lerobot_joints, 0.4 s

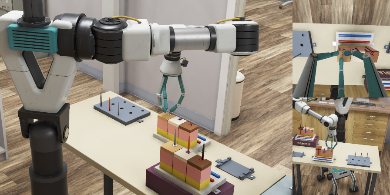R joints 93 72 -108 108 -91 76 8, 415 -328 118, -5 3 -100, -89 -46 3, 17, tips 0 -16 199, 13 8 199, -12 7 199. Torso joints 467. Base. Camera -1150 -524 902, 89 16 -42, 19 -98 3
{"j1.pos": 92.9, "j2.pos": 72.1, "j3.pos": -108.4, "j4.pos": 107.5, "j5.pos": -91.2, "j6.pos": 76.1, "j7.pos": 7.8, "grip.pos": 10, "thumb_x.pos": 0.0, "thumb_y.pos": -15.7, "thumb_z.pos": 199.0, "index_x.pos": 12.9, "index_y.pos": 7.6, "index_z.pos": 199.0, "middle_x.pos": -12.2, "middle_y.pos": 7.2, "middle_z.pos": 198.6, "t1.pos": 467.4, "forward.pos": 0.0, "left.pos": 0.0, "turn_left.pos": 0.0}

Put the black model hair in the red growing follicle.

{"j1.pos": 93.6, "j2.pos": 57.3, "j3.pos": -107.4, "j4.pos": 103.6, "j5.pos": -89.6, "j6.pos": 76.1, "j7.pos": 18.3, "grip.pos": 10, "thumb_x.pos": 0.0, "thumb_y.pos": -15.7, "thumb_z.pos": 199.9, "index_x.pos": 12.8, "index_y.pos": 7.5, "index_z.pos": 199.9, "middle_x.pos": -13.0, "middle_y.pos": 8.1, "middle_z.pos": 199.7, "t1.pos": 466.7, "forward.pos": -0.1, "left.pos": 0.1, "turn_left.pos": 0.0}
